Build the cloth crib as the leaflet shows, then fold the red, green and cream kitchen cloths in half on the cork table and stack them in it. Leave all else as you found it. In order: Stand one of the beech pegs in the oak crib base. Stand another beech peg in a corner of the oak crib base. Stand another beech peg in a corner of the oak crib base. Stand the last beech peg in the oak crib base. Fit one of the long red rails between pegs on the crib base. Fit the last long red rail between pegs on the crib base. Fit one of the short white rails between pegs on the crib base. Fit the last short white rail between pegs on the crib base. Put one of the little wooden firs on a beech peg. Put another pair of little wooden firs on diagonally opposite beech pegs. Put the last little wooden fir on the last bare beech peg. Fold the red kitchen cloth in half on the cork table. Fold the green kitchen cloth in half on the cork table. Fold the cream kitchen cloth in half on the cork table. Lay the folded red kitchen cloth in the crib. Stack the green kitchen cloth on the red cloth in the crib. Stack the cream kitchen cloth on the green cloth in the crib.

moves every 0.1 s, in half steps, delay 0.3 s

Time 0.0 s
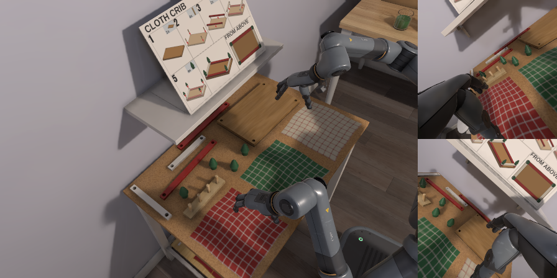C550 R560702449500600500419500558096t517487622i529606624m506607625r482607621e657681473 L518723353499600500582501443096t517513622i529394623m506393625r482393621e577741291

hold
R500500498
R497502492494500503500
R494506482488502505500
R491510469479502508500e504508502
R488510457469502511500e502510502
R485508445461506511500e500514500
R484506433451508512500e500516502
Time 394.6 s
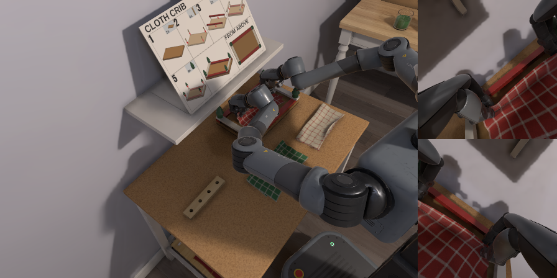C550 R547751519494600507430491571000t516534624i524551625m506550624r486543556e643671464 L513750486492599506570510429000t516465625i524449625m506450626r486457557e513684379

hold
hold
R502498498500498500500 L504496496
R504494498500496500500 L507492491500498500500
R506490496500496500500 L511486489500496500500e494490501
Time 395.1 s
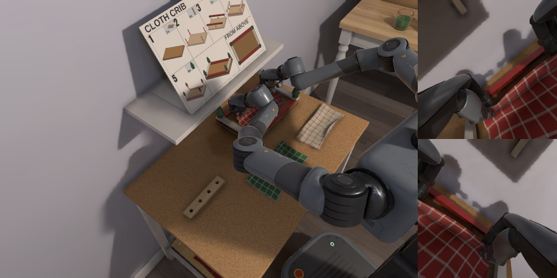C550 R547751519494600507431491571000t516534624i524551625m506550624r486543556e643671464 L513750486492599506570510429000t516465625i524449625m506450626r486457557e513684379

R507488491498494500500 L513482485498494500500e492486497
R507486491498492498500 L517478483498492498500
R509486491498492498500 L519478482498492498500
R509486489498492498500 L519478482498492498500
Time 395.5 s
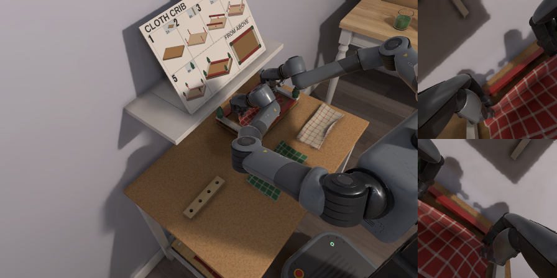C550 R548750519494600507429491570000t516534624i524551625m506550624r486543556e645670464 L514748485491599506571510431000t516465625i524449625m506450626r486457557e512683378

R509486491498492498500 L518478480498490498500
R507484489498490498500 L518476480498490498500
R509486489498490498500 L521478482498492498500
R509486489498492496500 L521478482498492496500
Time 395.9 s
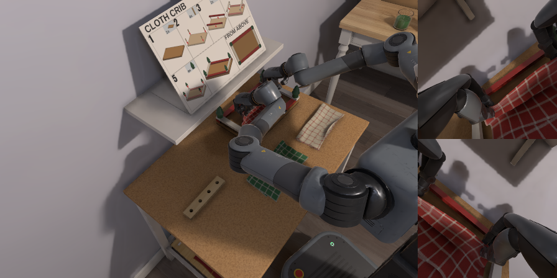C550 R550747517495600505425493565000t516534624i524551625m506550624r486543556e647667464 L518743481493600504576508435000t516465625i524449625m506450626r486457557e510681377

R509484489498492496500 L521480482496492496500
R509484489498492496500 L521480482496492496500
R509486489498492496500 L521480482498492496500e498488502
R507488489498492496500 L517482485498492498500
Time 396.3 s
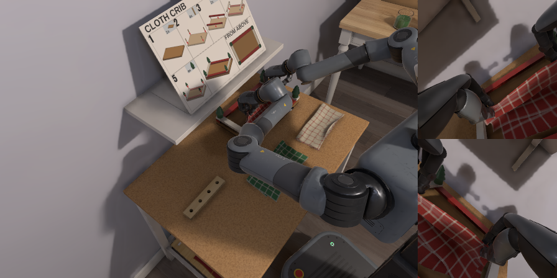C550 R552743514497600503420495560000t516534624i524551625m506550624r486543556e649662464 L523738476495600502580505441000t516465625i524449625m506450626r486457557e509680377

R507490493498494496500 L513486487498494498500
R506492496 L511490491498496498500
R504494496500498498500 L507494493
L506496497
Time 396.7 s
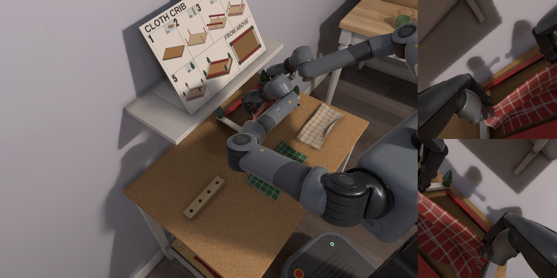C550 R554741512499600502417498556000t516534624i524551625m506550624r486543556e651659464 L527734473497600501583503445000t516465625i524449625m506450626r486457557e509678377

R500498498500498500500 L502496498500498498500
hold
hold
hold
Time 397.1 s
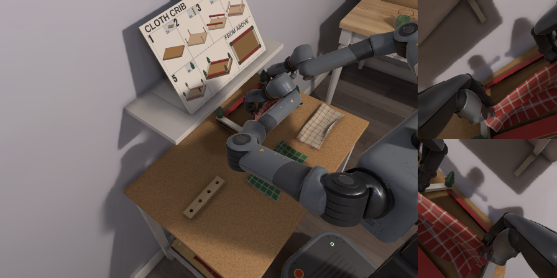C550 R554740511500600501416499554000t516534624i524551625m506550624r486543556e651657464 L528733472498600500584502446000t516465625i524449625m506450626r486457557e509678377

L502500500
hold
hold
hold
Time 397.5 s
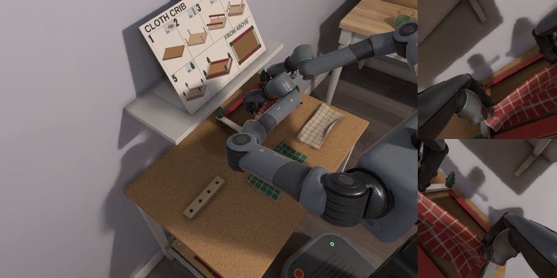C550 R554740511500600501416499554000t516534624i524551625m506550624r486543556e651657464 L528733472498600500584502446000t516465625i524449625m506450626r486457557e509678377

hold
hold
R504496498500502500500 L500500498500502500500
R506494497500504500500 L500498498500504500500
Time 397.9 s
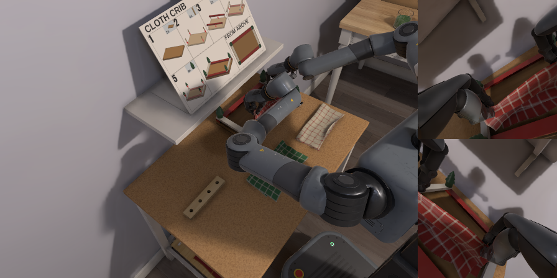C550 R554740511500600501416499554000t516534624i524551625m506550624r486543556e651657464 L528733472498600500584502446000t516465625i524449625m506450626r486457557e509678377

R508490495500506500500 L500498498500506500500
R509486491500506500500 L500498498500508500500
R513482491500508500500 L500498498500508500500
R515482491500510500500 L500498498500510500500
R515482491498510500500 L500498500498510500500
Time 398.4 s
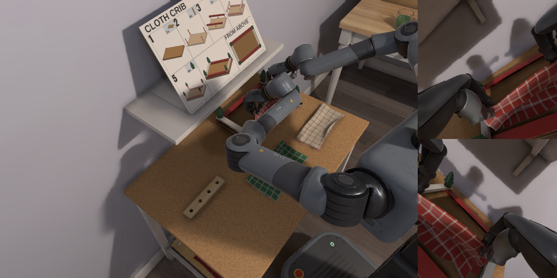C550 R555738511500600501418499557000t516534624i524551625m506550624r486543556e654656464 L528733472498600500583502444000t516465625i524449625m506450626r486457557e508678376

R515484491498510498500 L502498500498510500500
R515484491500510498500 L504500502500510500500
R515484491500508498500e512486497 L504500500500508498500
R513484493498506498500e508486497 L504500500500508498500
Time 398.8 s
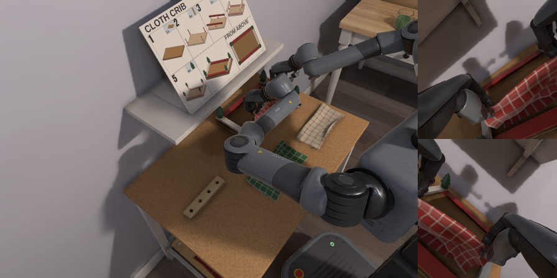C550 R558735509500600501422499562000t516534624i524551625m506550624r486543556e658655464 L528733472498600499578501438000t516465625i524449625m506450626r486457557e507677375

R510488495498506500500e508488497 L502498502500506500500
R508494495500504500500 L500500500500504500500
R506494497500504498500 L500500500500504500500
hold
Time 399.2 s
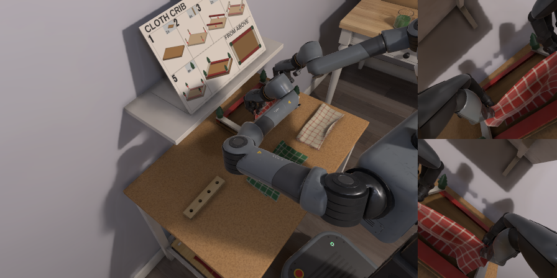C550 R561732507501600500425500567000t516534624i524551625m506550624r486543556e660652463 L529733472499600499575500434000t516465625i524449625m506450626r486457557e506677374

R502496500 L500500500
hold
hold
hold
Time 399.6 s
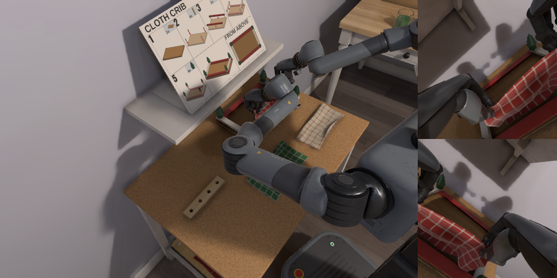C550 R562731506501600500427501569000t516534624i524551625m506550624r486543556e661651463 L529733472498600499573501432000t516465625i524449625m506450626r486457557e506677374

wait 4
R498504496 L498500498
R494508495500502500500 L494502497498502500500
R491512493 L487504493
R489514493500502500500 L483506493500502498500
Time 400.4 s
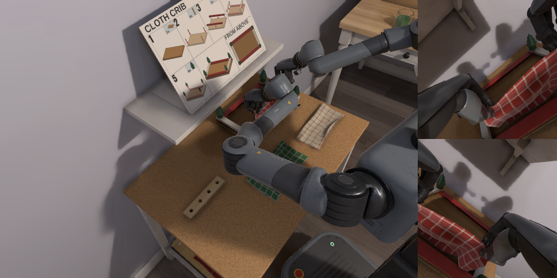C550 R562730506502600500427501569000t516534624i524551625m506550624r486543556e661651463 L529733472498600499573501432000t516465625i524449625m506450626r486457557e506677374

R486518497 L482510500
R484520503500502500500 L482514506500502500500
R487522507 L483518510500504500500
R487522511500502502500 L483520512
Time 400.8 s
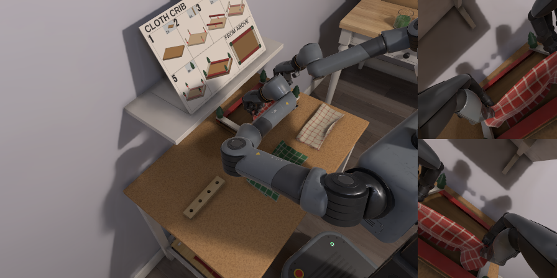C550 R560733505502600500428501570000t516534624i524551625m506550624r486543556e658653463 L527734471499600499572500431000t516465625i524449625m506450626r486457557e504678372

R485522511500504502500 L483520513
R485522511 L483520513500502502500e504498506
R487522513 L485522513e507500509
R487522513 L485520513
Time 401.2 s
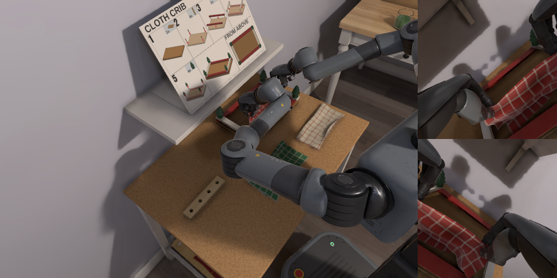C550 R557738507501600500430501571000t516534624i524551625m506550624r486543556e654657464 L523738473499600498571499429000t516465625i524449625m506450626r486457557e505679372

R487524513 L487522511
R487524513 L487522511
R487522513 L487522513
R489520513 L485522513
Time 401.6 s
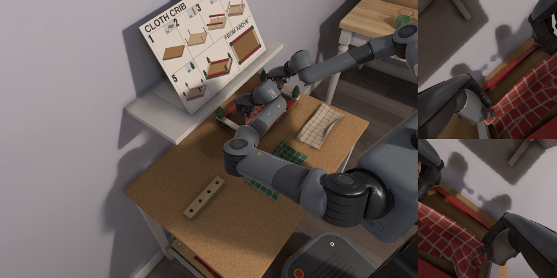C550 R554743510501600500430501572000t516534624i524551625m506550624r486543556e650661464 L520742476498600498570500429000t516465625i524449625m506450626r486457557e507680374

R489522513 L487524511
R489522511 L487522511
R489518511 L489518511
R491514509 L493516509
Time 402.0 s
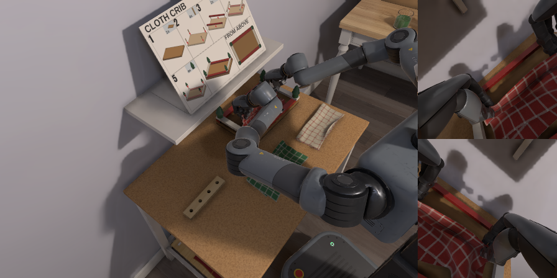C550 R552747512501600500430501572000t516534624i524551625m506550624r486543556e646663464 L517746479498600498570500429000t516465625i524449625m506450625r486457557e509682375

R495510506 L494512504
R496508504 L496508502
R498504502 L496504502
R500502502 L498504500
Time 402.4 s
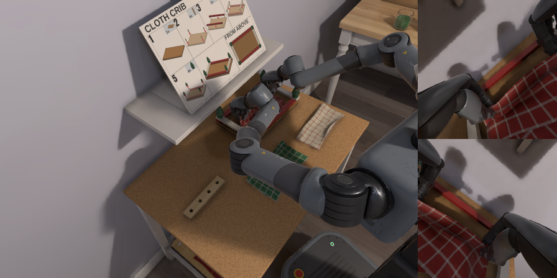C550 R549752515501600500430501572000t516534624i524551625m506550624r486543556e642667464 L515751481498600498570500429000t516465625i524449625m506450625r486457557e511684377

R500502502 L498504500
hold
hold
Li499509497
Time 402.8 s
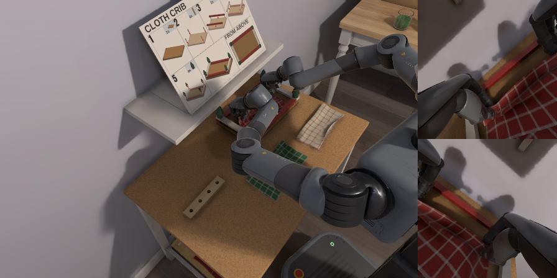C550 R549753515501600500430501572000t516534624i524551625m506550624r486543556e641668464 L514751482498600499570500429000t516465625i524449625m506450626r486457557e512684377

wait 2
R498500502t502512497i500495499m500497498r500500501
R496500504t501500499i501508501m500509500r500499505 L498504500
R495498506t501486500i502520500m500520500r500498508e490492499
R493496507t500481500i502523500m500524500r500500507 L498504502
R493494507t500482500i502519498m500519500r500499506 L498504502
R494494504t500491500i501511498 L498504502
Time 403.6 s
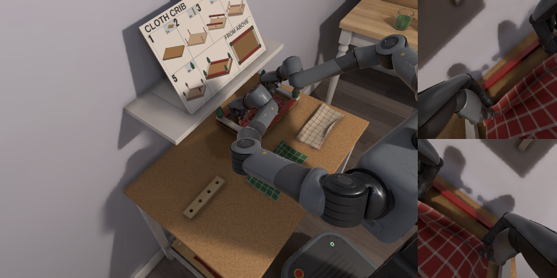C550 R548753516501600500430501572004t517534623i524555626m506555624r487542559e641668464 L514752482498600499570500429000t516465625i524449625m506450626r486457557e512685377

R498490504t500497500
R500488504 L496504502
R502486504 L496506502
R502488504 L496506502
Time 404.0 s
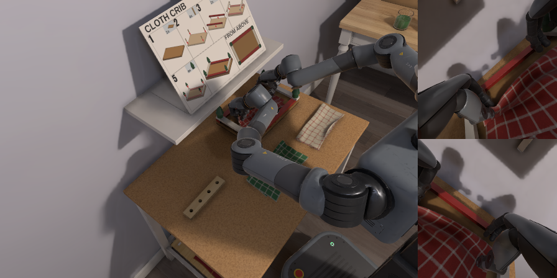C550 R547751517501600500430501572045t517515623i526577625m506577624r487540566e639667464 L514752482498600498570500429000t516465625i524449625m506449626r486457557e512685378

R500490504
R500492502
R500494502 L498504502
R500496502 L498504502
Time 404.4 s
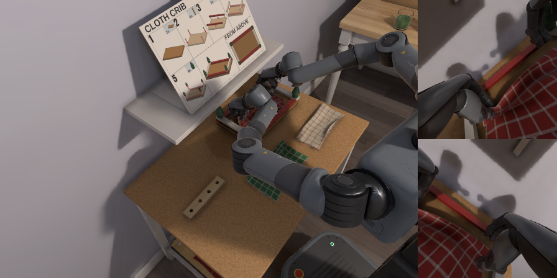C550 R548748518501600500430501572046t517515624i526578624m506578624r487540567e640665464 L513752483498600498570500429000t516465625i524449625m506449626r486457557e512685378

hold
R500498502 L498504500
hold
hold
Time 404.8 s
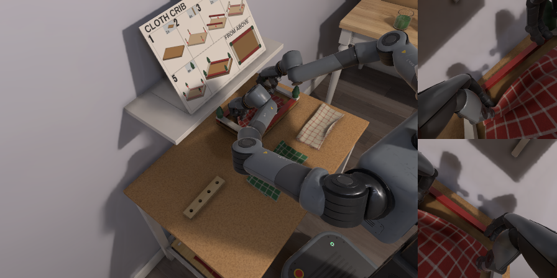C550 R548747518501600500430501572046t517515624i526578624m506578624r487540567e640664464 L513752483498600498570500429000t516465625i524449625m506449626r486457557e513685378

hold
R498504500500500498500
R498508500498500498500
R498510500496500496500
R498512500496498494500
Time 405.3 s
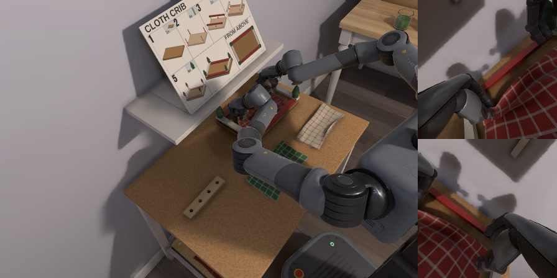C550 R548747518501600500430501572046t517515624i526578624m506578624r487540567e640664464 L513752483498600498570500429000t516465625i524449625m506449626r486457557e512685378

R496514500496498494500
R498518500496500494500
R498520498496500496500
R498518500496500496500
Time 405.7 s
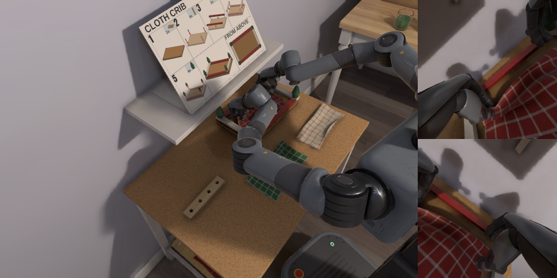C550 R548749518504600497430505571046t517515624i526578624m506578624r487540567e638665464 L513752483498600498570500429000t516465625i524449625m506449626r486457557e512685378

R498516502
R498514500
R500512502
R500508500
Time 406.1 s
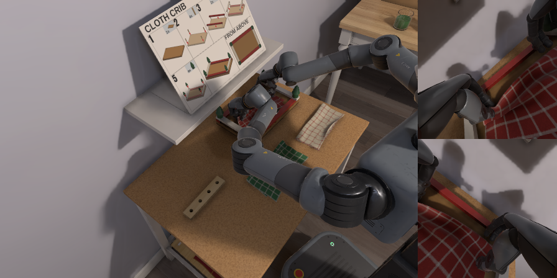C550 R548753517507600494430509571046t517515624i526578624m506578624r487540567e635667463 L513752483498600498570500429000t516465625i524449625m506449626r486457557e512685378

R500506500
hold
R500506500i500500501
hold
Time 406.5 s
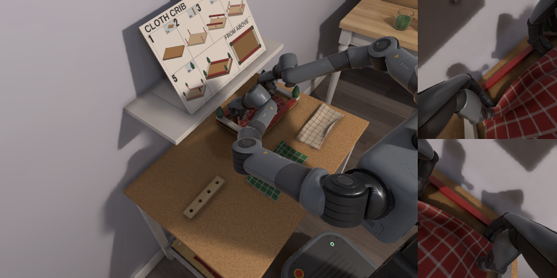C550 R548755518507600494430509571046t517515624i526578624m506578624r487540567e634668463 L513752483498600498570500429000t516465625i524449625m506449626r486457557e512685378

R500508500
R500508500
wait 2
Rt500505500i499495500m500496500
hold
Rt500505500i499494500m500496500
Rt500504500i499494499m500496500
Rt500504500i499493499m500496500
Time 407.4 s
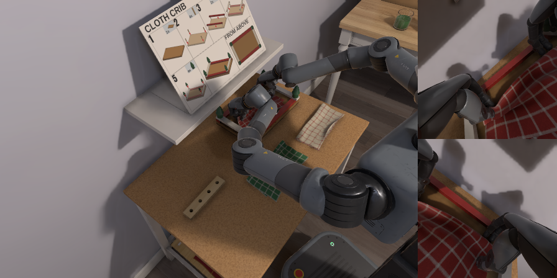C550 R547754518506600495430508571042t517517624i526576625m506576624r487540567e634669463 L513752483498600498570500429000t516465625i524449625m506449626r486457557e512685378

Rt500504500i499493499m500496500
Rt500504500m500496500
Rt500504500i500495500m500496500
Rt500504500m500496500
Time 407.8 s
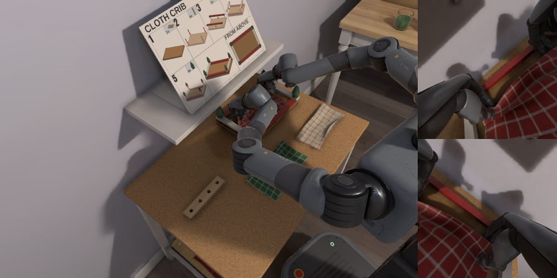C550 R547755518506600495430508571032t517522624i526572625m506571624r487540567e634669463 L513752483498600498570500429000t516465625i524449625m506449626r486457557e512685378

Rt500504500i500495500m500496500
Rt500504500i499494500m500496500
Rt500504500i499494500m500496501
Rt500504500i499493499m500496500
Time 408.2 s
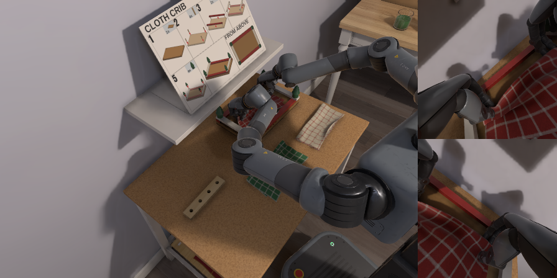C550 R547755518506600494430508571023t517528624i525569625m506565624r487540567e634669463 L513752483499600498570500429000t516465625i524449625m506449626r486457557e512685378

Rt500504500i499492499m500495500
Rt500505500i499493500m500494500
Rt500505500i499495500m500495500
Rt500506500i499493500m500494500
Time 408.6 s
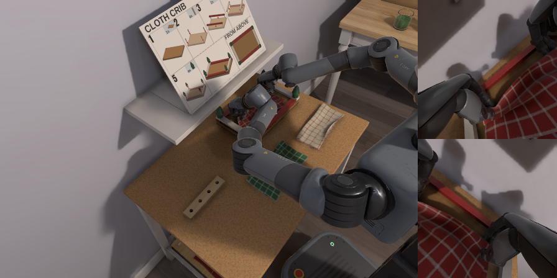C550 R547755518506600494430508571014t517532624i525564625m506561625r487540567e634669463 L513752483499600498570500429000t516465625i524449625m506449626r486457557e512685378

Rt500506500i499491499m500494500
Rt500507499i499491498m500494499
Rt500504499i499489498m500493499
Rt500507498i499494499m500498499
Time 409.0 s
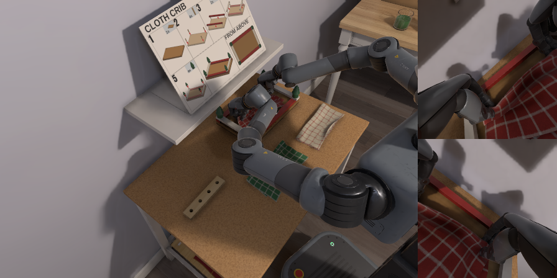C550 R547754518506600494430508571006t517534625i525559626m506554626r487540567e634669463 L513752483499600498570500429000t516465625i524449625m506449626r486457557e512685378

Rt501511497i500495498m500496498r500500499
Rt501516495i499494497m500494496r500500497
Rt501517495i500494497m500493497
Rr500500497
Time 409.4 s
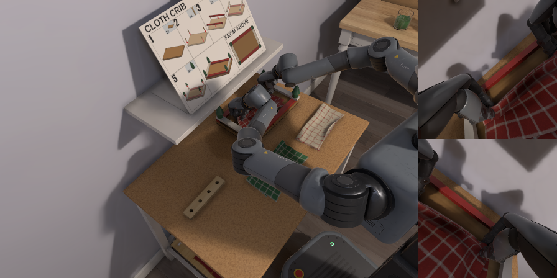C550 R548755518507600494430509571002t516534625i524552625m506552625r487540566e634669463 L513752483499600498570500429000t516465625i524449625m506449626r486457557e512685378

Rr500500497
Rr500500497
Rr500500497
Rr500500497
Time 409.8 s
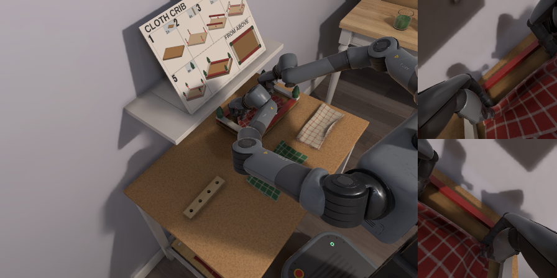C550 R548755518507600494430509571001t516534625i524551625m506552625r487540563e634669463 L513752483498600498570500429000t516465625i524449625m506449626r486457557e512685378

hold
Rr500501498
hold
Rr500501499
